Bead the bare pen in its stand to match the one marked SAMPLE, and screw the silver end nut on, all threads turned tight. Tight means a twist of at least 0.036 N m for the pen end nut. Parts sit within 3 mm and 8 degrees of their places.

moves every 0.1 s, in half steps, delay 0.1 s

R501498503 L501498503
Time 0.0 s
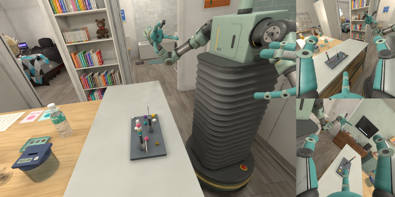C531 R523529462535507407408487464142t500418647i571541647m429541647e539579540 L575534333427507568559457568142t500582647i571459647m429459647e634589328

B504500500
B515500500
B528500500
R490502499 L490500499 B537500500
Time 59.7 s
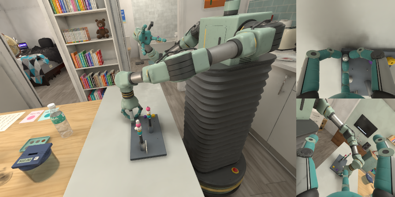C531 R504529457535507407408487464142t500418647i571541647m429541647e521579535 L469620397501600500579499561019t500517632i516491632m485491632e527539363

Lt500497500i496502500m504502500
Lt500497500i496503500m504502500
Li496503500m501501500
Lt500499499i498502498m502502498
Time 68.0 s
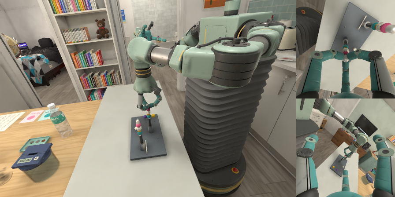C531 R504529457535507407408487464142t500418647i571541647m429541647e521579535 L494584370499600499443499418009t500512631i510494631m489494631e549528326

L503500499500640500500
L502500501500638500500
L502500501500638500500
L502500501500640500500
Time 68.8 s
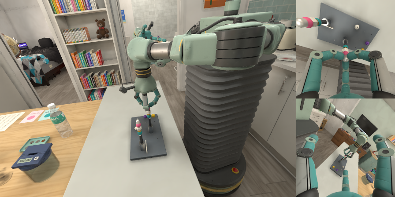C531 R504529457535507407408487464142t500418647i571541647m429541647e521579535 L494584370500600500424500565009t500512631i510494631m489494631e550518327

L503500499500638500500
L502500501500640500500
L502498501500640500500
L502498501500640500500
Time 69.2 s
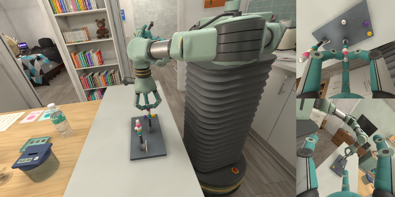C531 R504529457535507407408487464142t500418647i571541647m429541647e521579535 L494584370500600500496500600009t500512631i510494631m489494631e550516327

L502500501501640498500
L503500499500640500500
L503500499500640500500
L504498499500632500500
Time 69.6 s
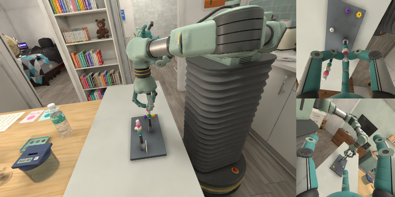C531 R504529457535507407408487464142t500418647i571541647m429541647e521579535 L494584370501600500571500570009t500512631i511494631m489494631e549512328

L504498501500592500500
L502500501500548500500
Lt500497499m506503496
hold
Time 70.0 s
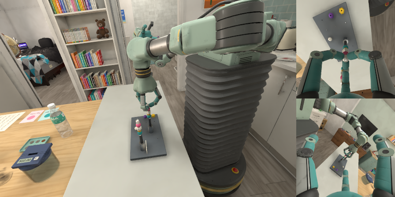C531 R504529457535507407408487464142t500418647i571541647m429541647e521579535 L494584370500600500597500526009t500512631i511494631m489494631e549510329

hold
L503498499500500500500t500498499i497502499m505502497
Lt500499500i499501500m502501499
Lt500501500i501500500m499500500
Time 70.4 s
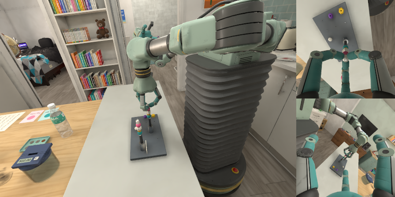C531 R504529457535507407408487464142t500418647i571541647m429541647e521579535 L494584370501600500597500525009t500513631i511494631m489494631e549510329

L503500499500490500500t500502500i502499500m498499500
L503500499500450500500t500503500i502498500m498499500
L503498499500406500500
L504496501500372500500
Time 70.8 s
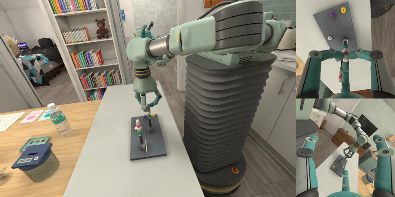C531 R504529457535507407408487464142t500418647i571541647m429541647e521579535 L494584370501600500592499539014t500515631i513492632m487493631e549510329

L504496501500360500500i501499500m499499500
L504496501499358502500t500501501i502500501m499499501
L503498499499358502500m499499501
L503498499499356502500t500501501i501500501m499499501
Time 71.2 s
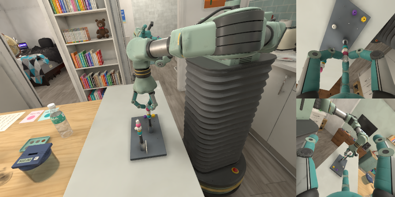C531 R504529457535507407408487464142t500418647i571541647m429541647e521579535 L494584370501600500534500594017t500516632i514492632m486492632e549513328

L503498499500356500500
L502496501500356500500
L502496501500358500500
L503496499500356500500
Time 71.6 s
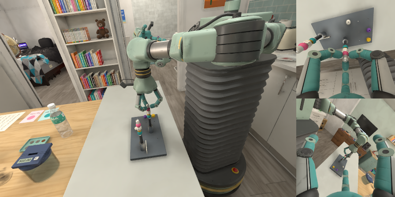C531 R504529457535507407408487464142t500418647i571541647m429541647e521579535 L494584370500600500451500587018t500517633i515492633m485491632e549516327

L504498499500356500500
L504498499500356500500e496534499
L504498501498358499500
L502498501500358500500
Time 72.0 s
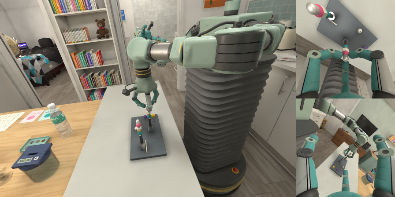C531 R504529457535507407408487464142t500418647i571541647m429541647e521579535 L494584370500600500402500520018t500517633i515492633m485491633e550520327

L502498501500356500500
L503498499500356500500
L503496499498356499500
L503496499498358499500
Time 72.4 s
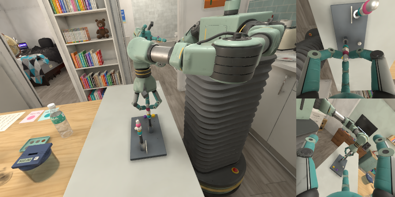C531 R504529457535507407408487464142t500418647i571541647m429541647e521579535 L494584370500600500421500439018t500517633i515492633m485491633e549525326

L502496501500358500500
L504498501500358500500
L504498501500356500500
L502498501500356500500
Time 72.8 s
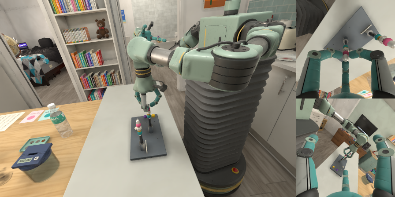C531 R504529457535507407408487464142t500418647i571541647m429541647e521579535 L494583370500600500494500400018t500517633i515492633m485491633e549530326

L502498501500356500500
L503498499500358500500
L503498499500364500500t500496500i496502500m503502500
L503496499500404500500t500495500m504503500
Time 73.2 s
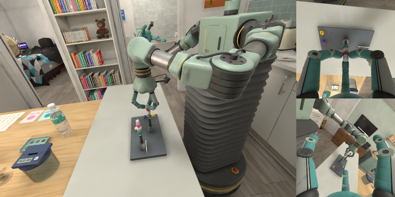C531 R504529457535507407408487464142t500418647i571541647m429541647e521579535 L494583370500600500571500430018t500517633i515492633m485491633e549535327

L504496501500448500500t500495500i495503500m504503500
Lt500496500i495503500m504503500
L502498501500506500500t500499499i498501498m502501498
L502498501500548500500t500498497i495502495m505503495
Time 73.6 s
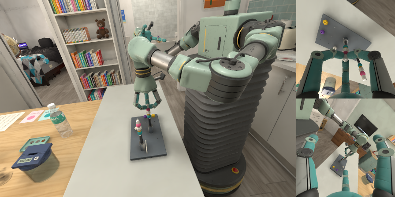C531 R504529457535507407408487464142t500418647i571541647m429541647e521579535 L494583370500600500590500457010t500513633i511494634m488493634e549538328

L503500499500594500500t500496495i493504493m508504493
L503498499500626500500t500496497i493504495m507504495
L503498499499638502500i494503496e501474496
L502498501499642502500
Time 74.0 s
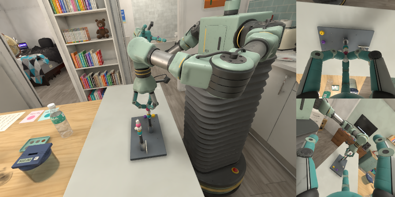C531 R504529457535507407408487464142t500418647i571541647m429541647e521579535 L494584370501600500555500416009t500512631i510494631m489494632e549535327

L502498501500642500500
L502498501500642500500
L503498499500642500500
L504498499500642500500
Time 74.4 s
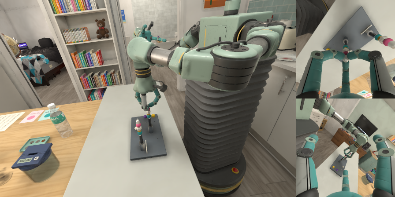C531 R504529457535507407408487464142t500418647i571541647m429541647e521579535 L494584370500600500474500404009t500512632i510494631m489494632e549530327

L504498499500642500500
L504498501500642500500
L502496501500642500500
L502496501500642500500
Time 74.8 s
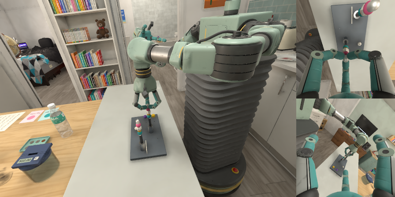C531 R504529457535507407408487464142t500418647i571541647m429541647e521579535 L494584370500600500410500456009t500512632i510494631m489494632e549524326

L502496501500640500500
L503496499502640501500
L503496499502642501500
L503496499500642500500
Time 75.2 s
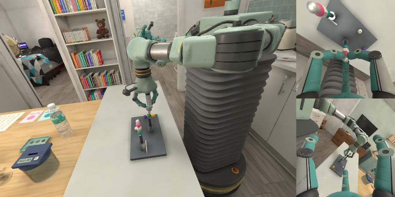C531 R504529457535507407408487464142t500418647i571541647m429541647e521579535 L494584370500600500408500538009t500512632i510494631m489494632e549520327

L504498501500642500500
L504498501500642500500
L502498501500642500500
L503496499500642500500
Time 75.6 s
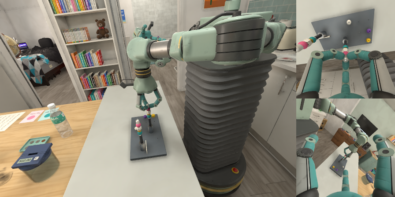C531 R504529457535507407408487464142t500418647i571541647m429541647e521579535 L494584370500600500468500595009t500512632i510494631m489494632e549516327

L502496501500642500500
L503496499502642501500
L502498501502642501500
L503498499500642500500
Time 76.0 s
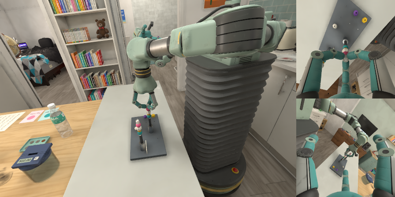C531 R504529457535507407408487464142t500418647i571541647m429541647e521579535 L494584370500600500550500587009t500512632i510494631m489494632e549512328

L504496499500642500500
L503496499500642500500
L502498501500634500500
L502498501500594500500
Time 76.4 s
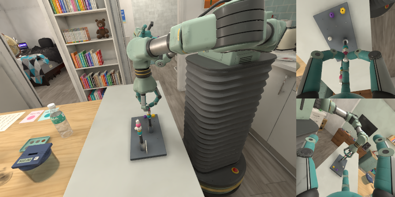C531 R504529457535507407408487464142t500418647i571541647m429541647e521579535 L494584370501600500598499520009t500512632i510494631m489494632e549509329

L504496501500550500500i495502498
hold
hold
L503498499
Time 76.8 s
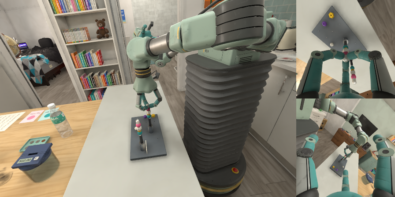C531 R504529457535507407408487464142t500418647i571541647m429541647e521579535 L494584370501600500599499489009t500512632i511494632m489494632e549508330

Lt500497498i496502497m505503497
Lt500499499i499501499m502501499
L503498499500502500500t500501500i501500500m499500500
L502498501500500500500t500502500i502499500m498499500
L502498501500492500500t500503500i503498500m497498500
L502498501500452500500e496516501
L503498499499408502500i502498500m499499500
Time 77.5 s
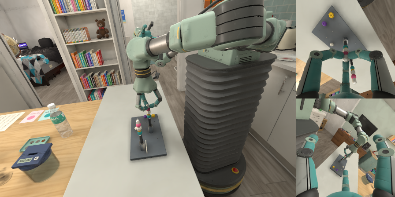C531 R504529457535507407408487464142t500418647i571541647m429541647e521579535 L494584370501600500599499489013t500515632i513493632m487493632e549508330

L504498499499374502500t500501500
L504496499500362500500i501499500
L504496499500358500500
L503498499500358500500m499499500
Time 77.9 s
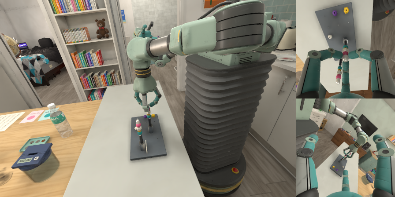C531 R504529457535507407408487464142t500418647i571541647m429541647e520579535 L494584370500600500586500550017t500516632i514492632m485492632e549511329

L502496501500358500500
L502498501500358500500
L502498501500358500500t500501501
L503498499499360502500
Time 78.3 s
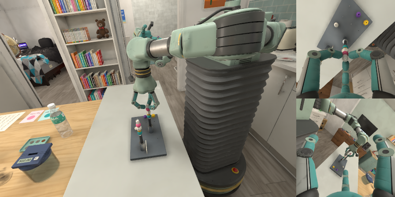C531 R504529457535507407408487464142t500418647i571541647m429541647e520579535 L494584370501600500519500598018t500517632i515491632m485491632e549514328

L503496499499360502500
L504498499500358500500
L504498501500358500500
L502498501500358500500
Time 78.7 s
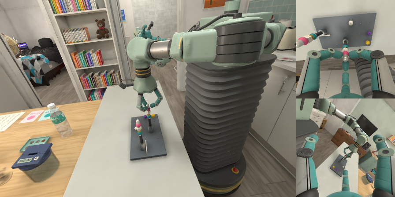C531 R504529457535507407408487464142t500418647i571541647m429541647e521579535 L494584370500600500440500580019t500517633i515491632m485491632e550517327

L502498501500358500500
L503496499500358500500
L504496499500358500500
L503496499500360500500
